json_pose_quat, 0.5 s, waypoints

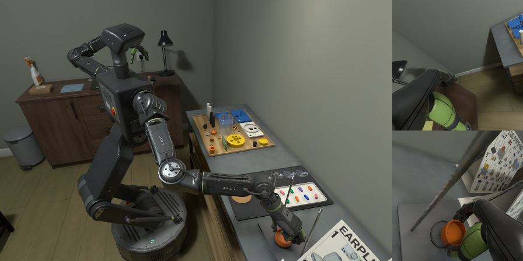R 208 -807 66, 0 1 -100, 36 -93 0, 50, tips 16 14 124, 24 77 125, 6 80 125, -10 43 56, -22 42 51. L 312 481 386, 0 0 -100, -100 0 0, 96, tips 15 12 123, 21 -106 124, 4 -106 125, -13 -107 122, -28 -104 102. Base. Camera -307 -1000 815, 49 68 -55, 80 -60 -3
{"right": {"position": [0.208, -0.807, 0.066], "rotation": [0.002, -0.984, -0.181, -0.002], "gripper": 0.050, "thumb": [0.016, 0.014, 0.124], "index": [0.024, 0.077, 0.125], "middle": [0.006, 0.080, 0.125], "ring": [-0.010, 0.043, 0.056], "little": [-0.022, 0.042, 0.051]}, "left": {"position": [0.312, 0.481, 0.386], "rotation": [0.001, -0.707, 0.707, 0.000], "gripper": 0.096, "thumb": [0.015, 0.012, 0.123], "index": [0.021, -0.106, 0.124], "middle": [0.004, -0.106, 0.125], "ring": [-0.013, -0.107, 0.122], "little": [-0.028, -0.104, 0.102]}, "base": [0.000, 0.000, 0.000]}

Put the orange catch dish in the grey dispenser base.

{"right": {"position": [0.209, -0.806, 0.049], "rotation": [0.001, -0.984, -0.181, -0.003], "gripper": 0.035, "thumb": [0.016, 0.025, 0.123], "index": [0.023, 0.071, 0.124], "middle": [0.006, 0.074, 0.124], "ring": [-0.010, 0.042, 0.056], "little": [-0.021, 0.042, 0.051]}, "left": {"position": [0.311, 0.482, 0.386], "rotation": [0.000, -0.707, 0.707, 0.000]}}
